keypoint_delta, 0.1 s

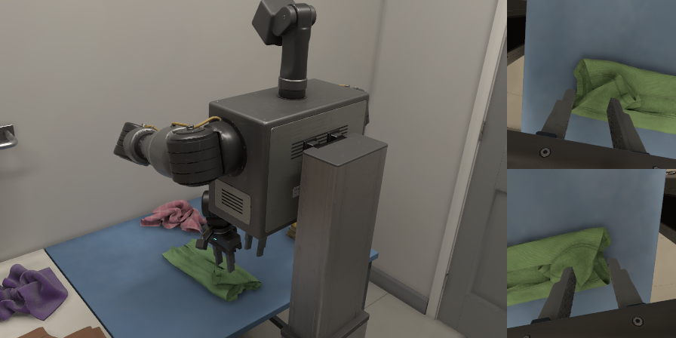R 33 833 1252, -10 99 -11, 70 -1 -72, 40. L -49 833 1172, 10 99 12, -70 -1 71, 40. Base. Camera 1755, 2 41 91, 100 -4 0

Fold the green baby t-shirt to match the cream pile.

R500524500 L500524500 B500500500
